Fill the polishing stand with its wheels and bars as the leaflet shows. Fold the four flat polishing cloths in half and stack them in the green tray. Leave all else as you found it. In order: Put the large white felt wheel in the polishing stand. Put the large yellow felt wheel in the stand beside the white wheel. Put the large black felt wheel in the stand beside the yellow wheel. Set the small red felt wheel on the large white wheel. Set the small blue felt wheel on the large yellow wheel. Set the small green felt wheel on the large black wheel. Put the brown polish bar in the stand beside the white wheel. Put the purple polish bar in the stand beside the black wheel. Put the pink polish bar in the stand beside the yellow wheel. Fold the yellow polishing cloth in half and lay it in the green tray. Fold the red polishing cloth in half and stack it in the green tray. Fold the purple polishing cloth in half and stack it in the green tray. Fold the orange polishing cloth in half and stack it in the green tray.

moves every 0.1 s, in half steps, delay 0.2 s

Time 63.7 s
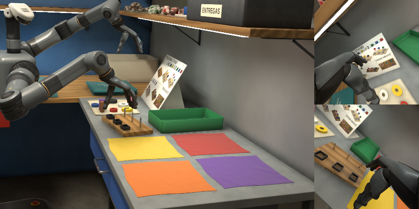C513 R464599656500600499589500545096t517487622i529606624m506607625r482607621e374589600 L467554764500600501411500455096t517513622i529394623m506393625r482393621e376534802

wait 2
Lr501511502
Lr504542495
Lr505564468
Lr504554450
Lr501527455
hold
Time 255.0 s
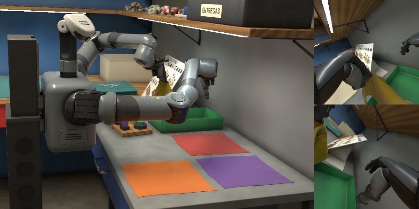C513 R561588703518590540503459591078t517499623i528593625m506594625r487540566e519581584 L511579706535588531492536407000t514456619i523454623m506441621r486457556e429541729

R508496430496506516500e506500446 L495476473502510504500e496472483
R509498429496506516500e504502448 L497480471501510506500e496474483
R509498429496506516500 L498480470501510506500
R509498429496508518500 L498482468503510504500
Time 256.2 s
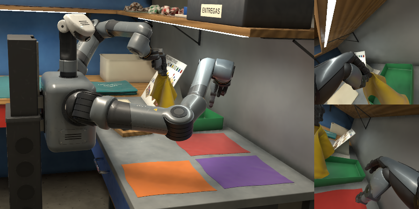C513 R563588657488593534533472590078t517499623i528594625m506594625r487540567e519583547 L510568686531591528466538414000t514455619i523453623m506441621r486457556e430528719

R479508457505510523500 L504496466502510504500e507482479
R477508459505508523500 L504496466503512504500e503478478
R476508461505508523500 L502494466502512504500e504484480
R474510465507510523500 L502494466502512504500
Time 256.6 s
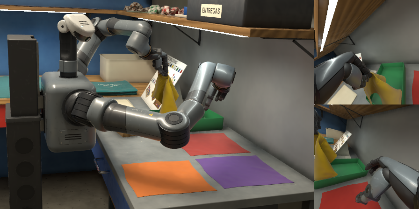C513 R558589647475589538545476586078t517499623i528594625m506594625r487540567e516586537 L511567678530592527458538417000t514455619i523453623m506441621r486457556e433525715

R474510467507510523500 L504496466502512504500
R474510467505510523500 L504494464502512504500
R474508465505510523500 L502494464502512504500
R474508465507508523500 L502496466501512506500
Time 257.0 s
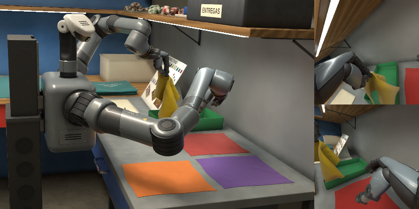C513 R552591639463581545555480581078t517499623i528594625m506594625r487540567e510588527 L512566670529592525449538422000t514455619i523453623m506441621r486457556e434522712

R474510467508508521500 L502496466501510506500
R474510467508510521500e465492460 L504496466502510504500
R472510466507510523500e461490457 L504494466502512504500
R470510466507510523500e460490461 L502494466502512504500
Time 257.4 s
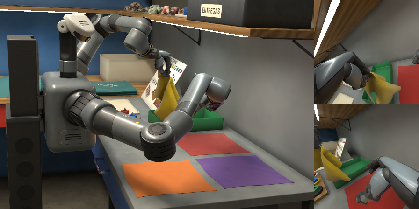C513 R547593632454573551563486577078t517499623i528594625m506594625r487540567e504589518 L512565664528593524442536427000t514455619i523453623m506441621r486457556e438521708

R472510466505508523500e462490465 L502494466502512504500
R476508469506508521500 L504496468502510504500
R479510473506508517500 L503498474502510504500
R484508480505504513500 L502498482502508502500
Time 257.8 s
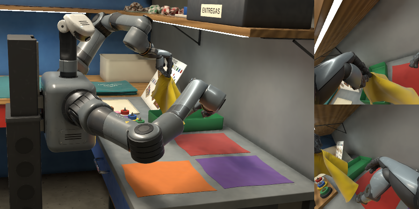C513 R540594625448562558570493571078t517499623i528594625m506594625r487540567e495586509 L513564656527594523435535432000t514455619i523453623m506441621r486457556e440520705

R491504489501502508500 L499498488
L501498494
R498500500
hold
